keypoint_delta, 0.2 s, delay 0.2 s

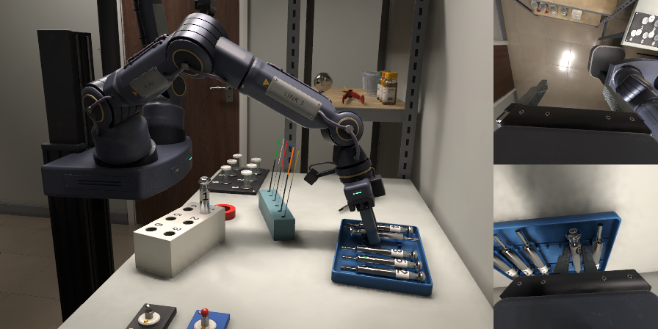R 256 342 775, 32 94 -10, 28 0 96, 23. L -149 -94 1664, 0 100 0, -13 0 -99, 110. Base. Camera 362, 0 25 97, 100 0 0

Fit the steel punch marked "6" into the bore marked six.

R499500501508500521495500477 L500500500500500500500500500 B500500500
